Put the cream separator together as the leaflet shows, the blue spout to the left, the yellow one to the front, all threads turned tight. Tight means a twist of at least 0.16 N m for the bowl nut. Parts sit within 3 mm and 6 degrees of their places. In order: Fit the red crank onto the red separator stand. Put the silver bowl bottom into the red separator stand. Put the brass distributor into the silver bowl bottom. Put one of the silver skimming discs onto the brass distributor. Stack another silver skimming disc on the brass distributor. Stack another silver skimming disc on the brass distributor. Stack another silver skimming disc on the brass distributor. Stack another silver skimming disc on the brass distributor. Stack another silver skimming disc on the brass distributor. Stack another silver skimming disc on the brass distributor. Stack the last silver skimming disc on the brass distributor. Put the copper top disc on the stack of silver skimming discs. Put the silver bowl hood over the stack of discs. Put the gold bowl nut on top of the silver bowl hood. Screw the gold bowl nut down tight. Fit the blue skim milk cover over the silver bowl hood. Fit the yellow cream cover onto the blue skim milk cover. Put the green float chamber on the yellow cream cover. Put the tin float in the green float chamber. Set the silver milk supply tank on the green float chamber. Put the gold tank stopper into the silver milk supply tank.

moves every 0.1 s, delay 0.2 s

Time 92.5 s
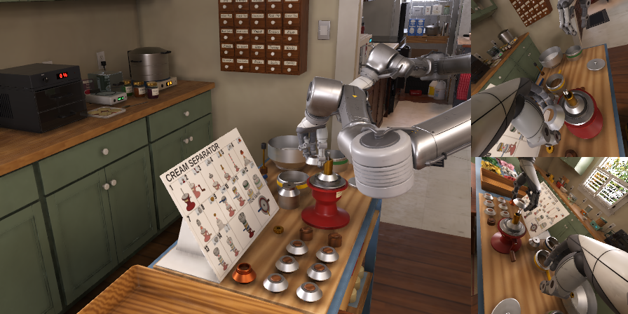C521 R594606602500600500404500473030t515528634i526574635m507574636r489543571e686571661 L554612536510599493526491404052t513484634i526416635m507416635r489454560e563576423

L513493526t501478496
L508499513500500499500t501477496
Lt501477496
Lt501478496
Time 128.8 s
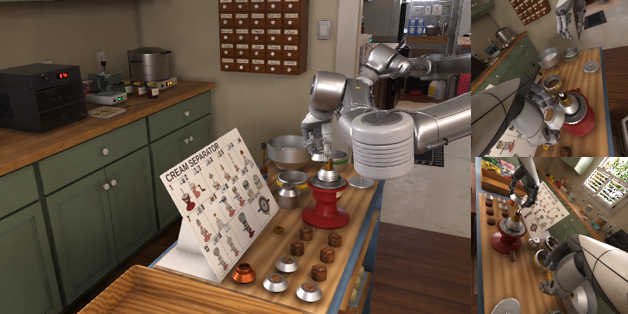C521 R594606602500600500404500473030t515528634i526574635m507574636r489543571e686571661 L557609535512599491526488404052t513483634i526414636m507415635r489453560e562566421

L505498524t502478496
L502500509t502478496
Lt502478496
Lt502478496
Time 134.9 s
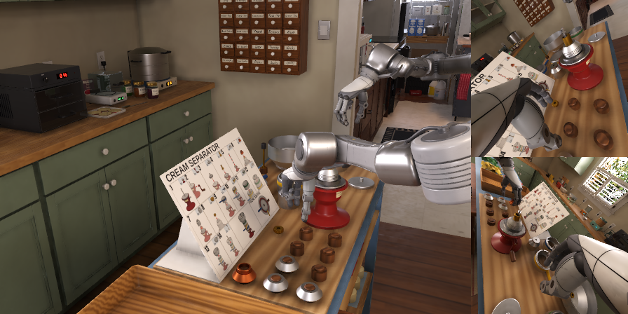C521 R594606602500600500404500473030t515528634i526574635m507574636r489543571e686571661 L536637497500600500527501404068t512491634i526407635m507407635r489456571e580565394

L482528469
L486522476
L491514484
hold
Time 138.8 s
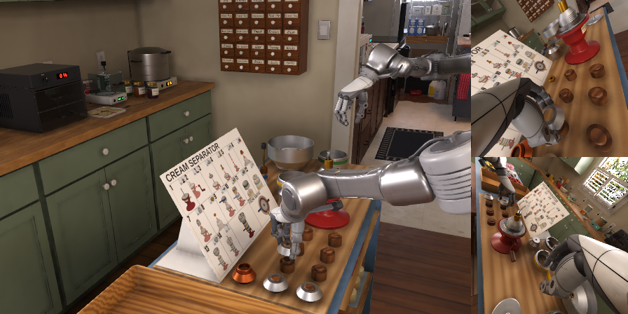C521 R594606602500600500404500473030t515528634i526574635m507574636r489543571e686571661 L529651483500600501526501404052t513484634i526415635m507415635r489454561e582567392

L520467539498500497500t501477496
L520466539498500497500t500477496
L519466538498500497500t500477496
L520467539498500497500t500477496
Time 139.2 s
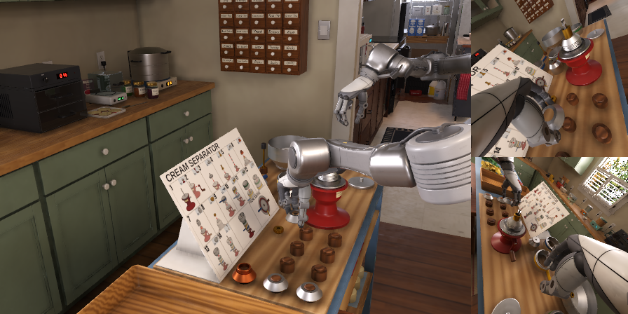C521 R594606602500600500404500473030t515528634i526574635m507574636r489543571e686571661 L537637499504600498526497404052t513484634i526415635m507415635r489454560e577566397

L520467539498500497500t500477496
L520467539499500497500t500477496e475496541
L520468539499501497500t500477496
L521470541498501497500t500477496
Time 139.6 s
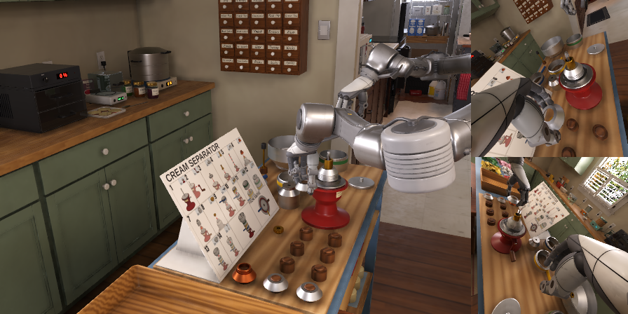C521 R594606602500600500404500473030t515528634i526574635m507574636r489543571e686571661 L545623516508600494526493404052t513484634i526415635m507415635r489454560e569566407

L521474543498500498500t500477496
L522480544498500498500t500477496
L521487540499500498500t500477496
L517493533499500498500t500477496
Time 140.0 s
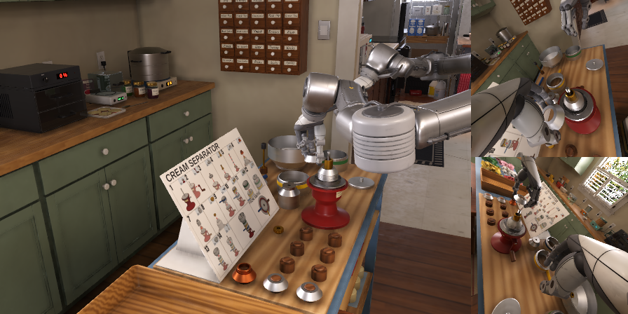C521 R594606602500600500404500473030t515528634i526574635m507574636r489543571e686571661 L553610534512599492526489404052t513484634i526415635m507415635r489454560e560563423

L512498521t500477496
L506500509t500477496
Lt500477496
Lt500477496
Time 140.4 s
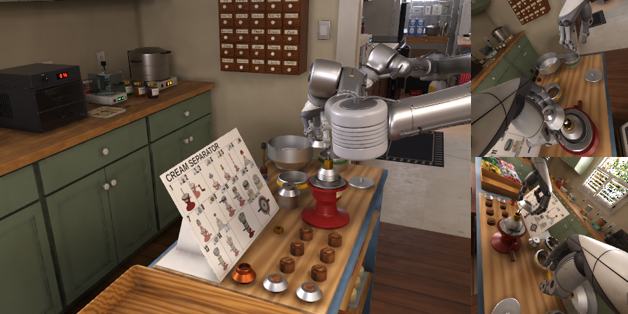C521 R594606602500600500404500473030t515528634i526574635m507574636r489543571e685571661 L559606549514598489525486404052t513484634i526415635m507415635r489454560e555564438

Lt499477496
L504505495499500499500t499477496
L511512490497500497500t499477496
L513520488497500496500t499477496
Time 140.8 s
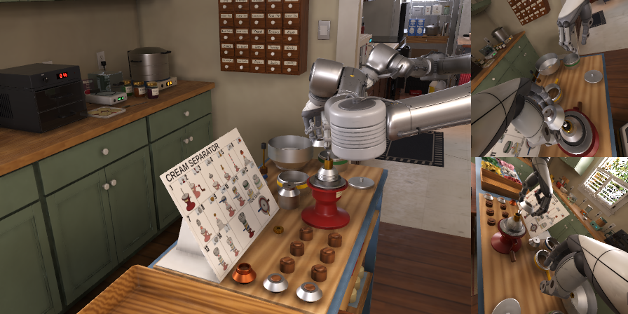C521 R594605602500600500404500473030t515528634i526574635m507574636r489543571e685571661 L560606550514598490525487404052t513484634i526415635m507415635r489454560e555564439

L509527491498500497500t499477496
L504527495498500498500t499477496
L501521498t499478496
L500513499t499478496
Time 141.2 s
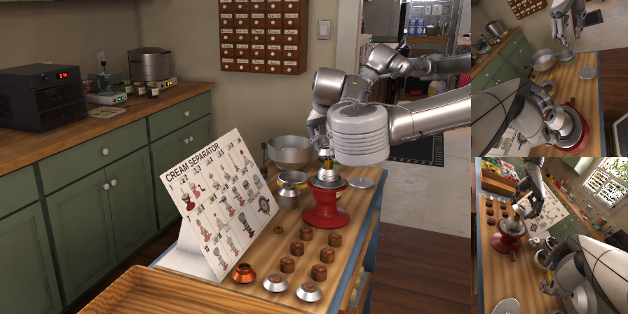C521 R594606602500600500404500473030t515528634i526574635m507574636r489543571e686571661 L564614546518597486525482405052t513484634i526415635m507415635r489454560e556568437

L500508499t499478496
L501505498t499478496
L502503497t499478496
L503501496t499478496
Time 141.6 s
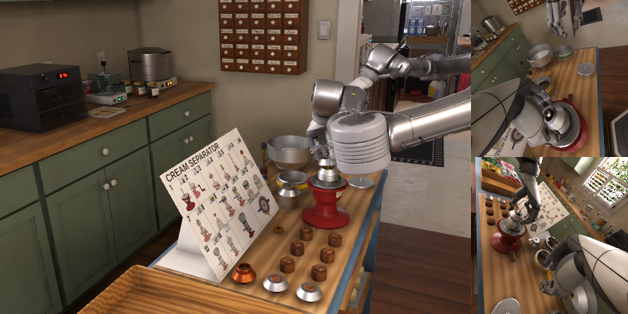C521 R594606602500600500404500473030t515528634i526574635m507574636r489543571e686571661 L564620546519597485525480405052t513484634i526415635m507416635r489454560e557571438

L503501496t499477496
L502502497501500501500t499477496
L501503497503500503500t499478496
L501503497505500506500t498478496
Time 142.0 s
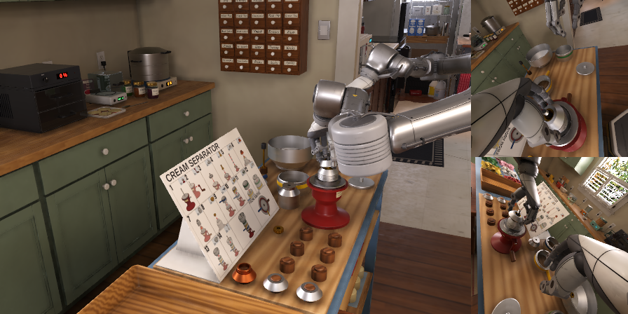C521 R594606602500600500404500473030t515528634i526574635m507574636r489543571e686571661 L565621546519597485525481405052t513484634i526415635m507415635r489454560e557572437

L501503497507500508500t498478496
L501502498506500507500t498478496
Lt498478496
Lt498478496
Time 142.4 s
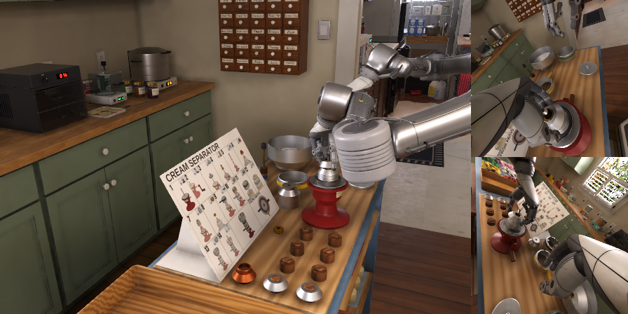C521 R594606602500600500404500473030t515528634i526574635m507574636r489543571e686571661 L565621546511599491526488404052t513484634i526415635m507415635r489454560e559575434

Lt498478496
Lt498478496
L500504498502500502500t498478496i499512499
L500510499505500505500t498478496
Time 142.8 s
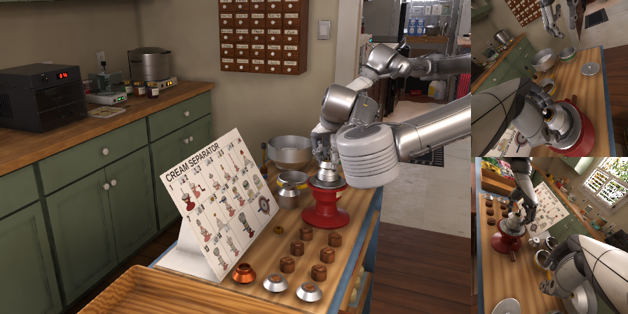C521 R594606602500600500404500473030t515528634i526574635m507574636r489543571e686571661 L565622546508599493526491404052t513484634i526415635m507416635r489454560e559576433

L500513499506500506500t498478496
L500511499505500505500t498479496i499511498m500510498
L500508498503500503500t498479496
Lt497480496
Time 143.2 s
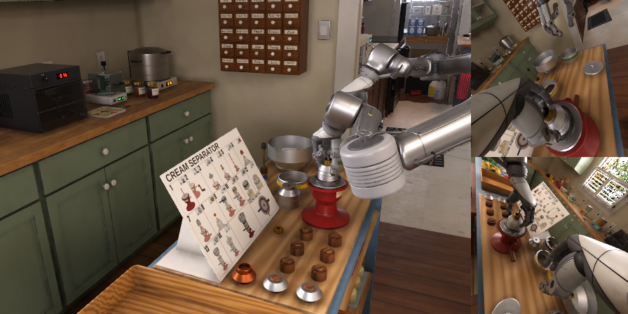C521 R594606602500600500404500473030t515528634i526574635m507574636r489543571e686571661 L565625546502600499526499404052t513484634i526415636m507416635r489454560e561580431

Lt497480496i499510499m500509498
Lt498478496m500510498
Lt498477496i499511499
Lt499488498i499506499m500505499
L500501499499500501500t500501500i500501500m499500500
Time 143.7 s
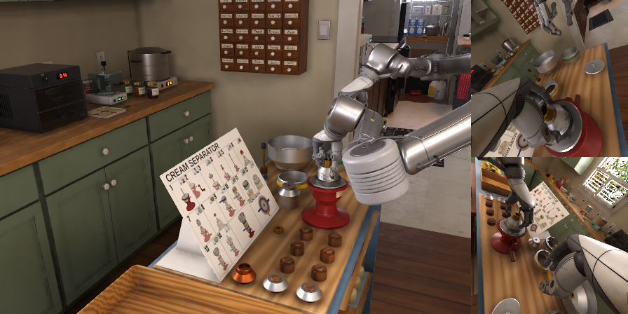C521 R594606602500600500404500473030t515528634i526574635m507574636r489543571e686571661 L565626546500600501526501404052t513484634i526416636m507416635r489454560e563583430

Li500499500m500499500
L500501499500500500500
Lt500499500i500499500m500499500
Lt500501500i500499500m500499500
L501493498t499504500i500495500m500495500e494493512
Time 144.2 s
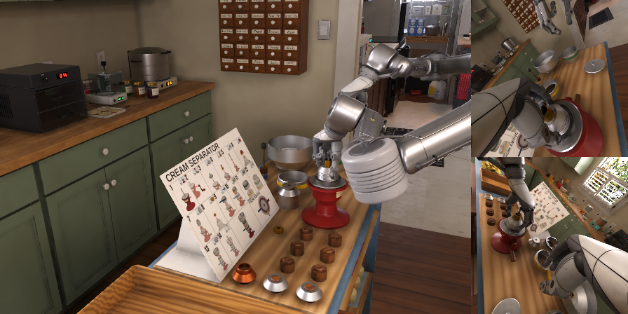C521 R594606602500600500404500473030t515528634i526574635m507574636r489543571e686571661 L564627546500600500526500404056t512487634i526414636m507415635r489454560e562582431

L501478498t499507500i499493500m500493500r500502505
L499462497t499504500
L499451494r500501506
L495454483t500499500r500501506
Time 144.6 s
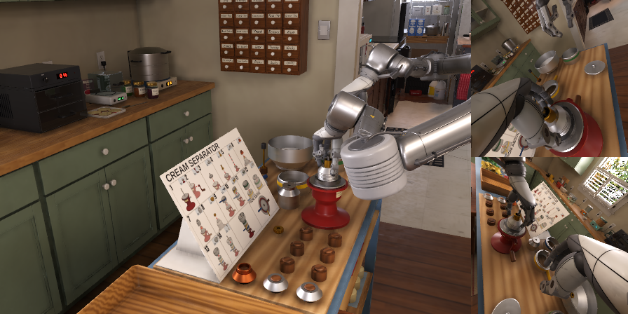C521 R594606602500600500404500473030t515528634i526574635m507574636r489543571e686571661 L564623546500600500526500404064t512490634i526410636m507410635r489454561e561579431

L491467468r500501506
L486487455
L483506449
L483520448
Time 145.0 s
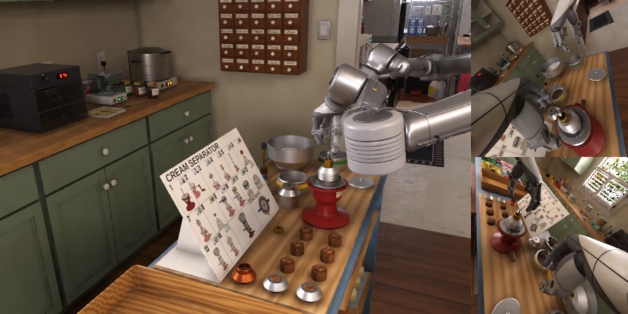C521 R594606602500600500404500473030t515528634i526574635m507574636r489543571e686571661 L563605540499600500526500404068t512491634i525407636m507407635r489456569e560565424

L484527450
L484530451
L485531452
L485531452
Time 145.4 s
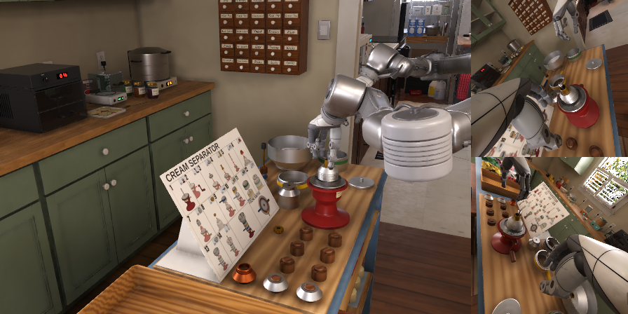C521 R594605602500600500404500473030t515528634i526574635m507574636r489543571e686571661 L556610519500600501526501403068t512491634i525407636m507407635r489457571e571561404

L485531451500500500500
L484530451
L485530452
L485531452e511489488
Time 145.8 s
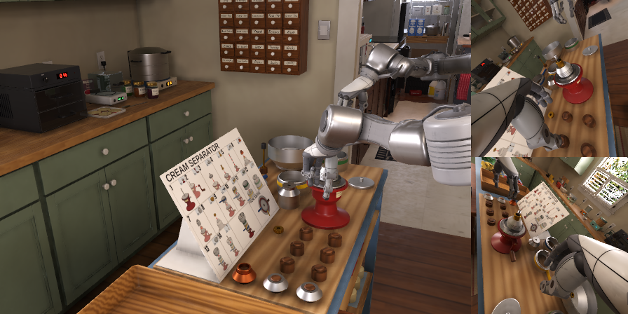C521 R594606602500600500404500473030t515528634i526574635m507574636r489543571e686571661 L550624497500600501526501403068t512491634i525407636m507407635r489457571e585555388

L485531452
L484530452
L484530452500500500500
L484529452
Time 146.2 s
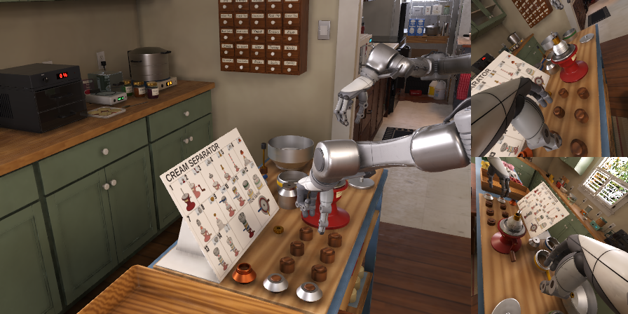C521 R594606602500600500404500473030t515528634i526574635m507574636r489543571e686571661 L544635480500600501526501403068t512491634i525407636m507407635r489457571e590550384

L485529453
L487526458
L489519467
L493512478
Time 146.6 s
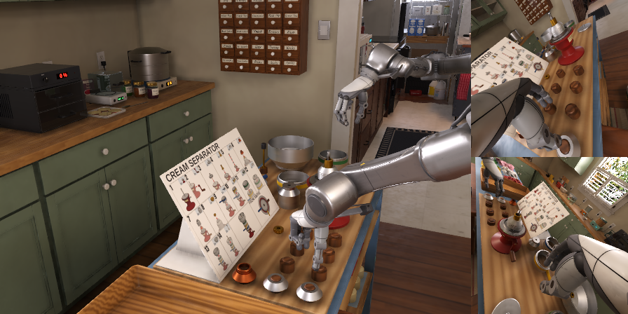C521 R594606602500600500404500473030t515528634i526574635m507574636r489543571e686571661 L539647461500600501526501404068t512491634i525407636m507407635r489457571e593549381

L497506489
hold
hold
L503511497
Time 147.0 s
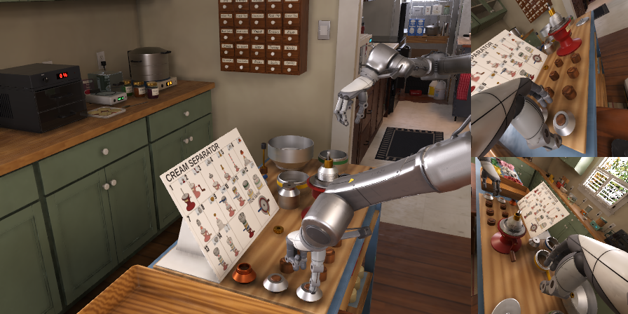C521 R594606602500600500404500473030t515528634i526574635m507574636r489543571e686571661 L536653452500600501526501404068t512491634i525407636m507407635r489457571e594551381

L506521496
L505524496
L501520496
L499515497
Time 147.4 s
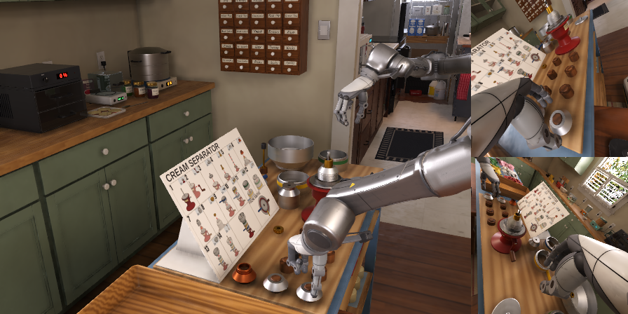C521 R594606602500600500404500473030t515528634i526574635m507574636r489543571e686571661 L537657452500600501526501404068t512491634i525407636m507407635r489457571e593553381

L499511497
hold
hold
L499502496
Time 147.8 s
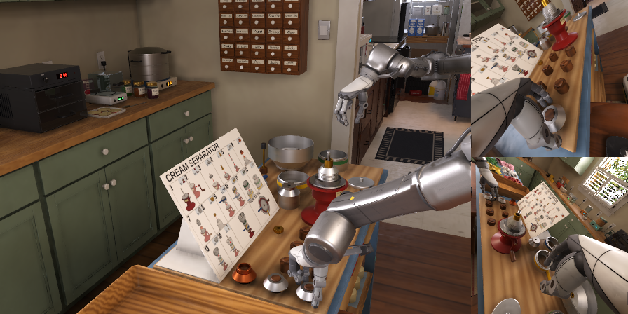C521 R594606602500600500404500473030t515528634i526574635m507574636r489543571e686571661 L538663452500600501526501403068t512491634i525407636m507407635r489457571e593558382

hold
Lt500498500i500501500m500502500
L499501497501499500500t501495500i500505500m500505500
Lt501492500i500508500m500505500
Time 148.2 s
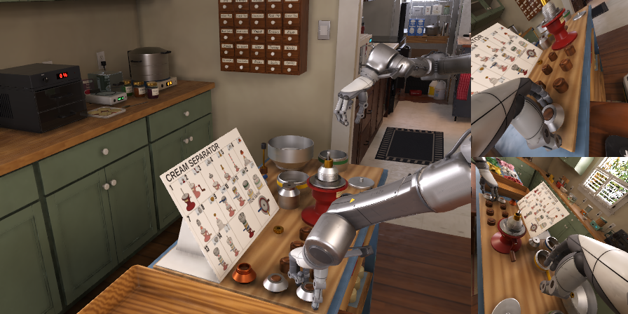C521 R594606602500600500404500473030t515528634i526574635m507574636r489543571e686571661 L538664452500600501526501404068t512491634i525407636m507407635r489457571e593558382

Lt501495500i500505500m500505500
Lt501496500i500505500m500505500
Lt500501500i500501500m500501500
Lt500492499i500504499m500503499r500500499
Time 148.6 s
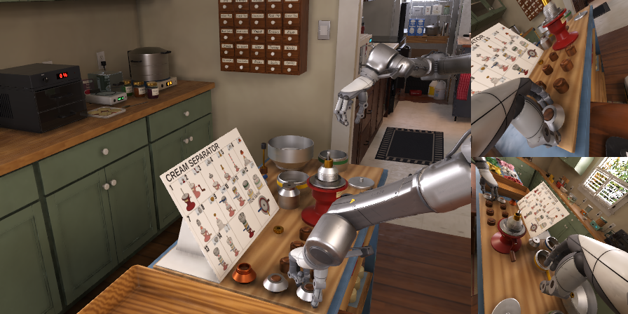C521 R594606602500600500404500473030t515528634i526574635m507574636r489543571e686571661 L538663452500600502527502404056t513485634i525413636m507413636r489457571e593558382

Lt501483498i499507499m500506498r500500497
Lt501478497i499510499m500509498
Lt501479497i499510499r500500497
Lt501478496i499513499m500511498r500500497
Lt501479496r500500497
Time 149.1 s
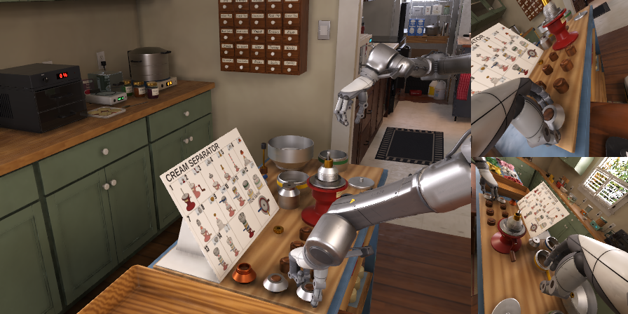C521 R594606602500600500404500473030t515528634i526574635m507574636r489543571e686571661 L538664452500600501527502404053t513483634i525414635m507415635r489457569e593558382

Lt501479496r500500497
L500500497t501478496m499511498r500499497
L500492497500501500500t501478496r500499497
L500483498t501478496r500499497
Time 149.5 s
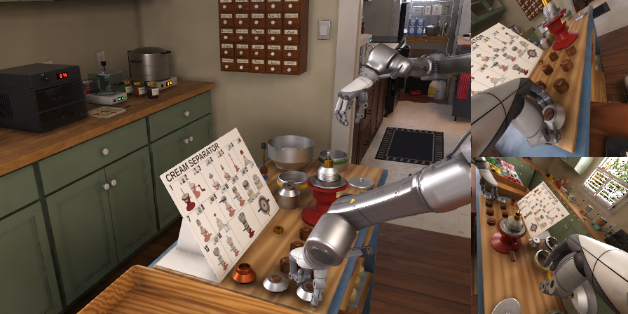C521 R594606602500600500404500473030t515528634i526574635m507574636r489543571e686571661 L538663452500600501527502404052t513483634i526415636m507415635r489457565e593558382

L501475502t501478496r500499498
L502471509500500499500t501478496
L506471523t501478496r500498499
L509473536499500498500t501478496
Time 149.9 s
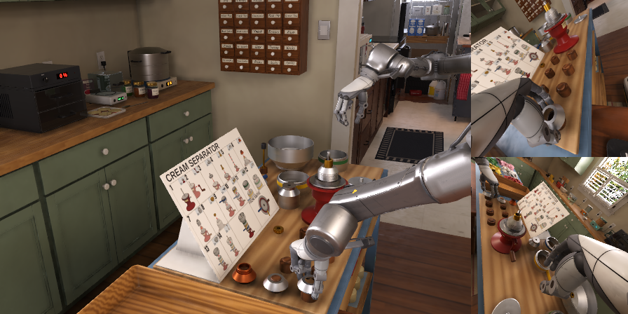C521 R594606602500600500404500473030t515528634i526574635m507574636r489543571e686571661 L538657453499600501526501404052t513483634i526415636m507415635r489455561e594553381

L511474544498501498500t501478496
L511474545499501498500t501478496e485505513
L512475545499500498500t501478496e483507514
L511475544499500498500t501478496
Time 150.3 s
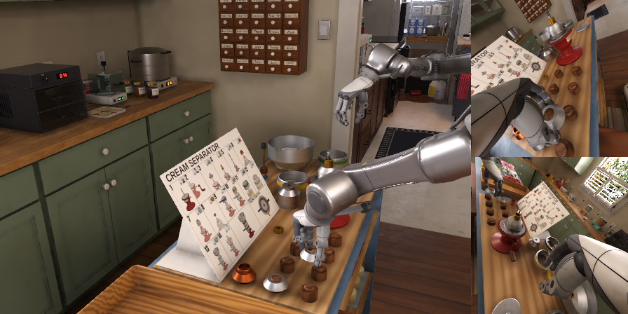C521 R594606602500600500404500473030t515528634i526574635m507574636r489543571e686571661 L541645467502600499526499403052t513483634i526415636m506415635r489453560e592550382

L511474545499500497500t501478496
L511474545t501478496
L512474545499500498500t501478496
L512474545499500498500t501478496
